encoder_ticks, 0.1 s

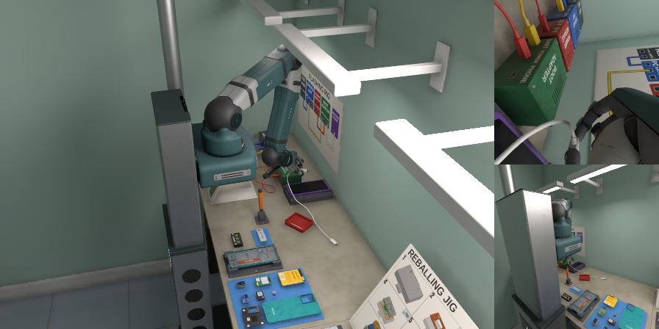R joints -35 68 133 -80 -49, 414 227 96, 66 -9 -74, 30 94 14, 4, tips 18 33 107, 20 60 108, 6 45 62. Torso joints 810. Base. Camera -161 -1259 1095, 19 83 -52, 97 -24 -3
1652,2816,3566,1132,1489,4,18,33,107,20,60,108,6,45,62,810,0,0,2048

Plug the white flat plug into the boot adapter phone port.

1587,2869,3591,1023,1533,0,21,55,93,23,40,94,6,45,63,810,0,0,2048
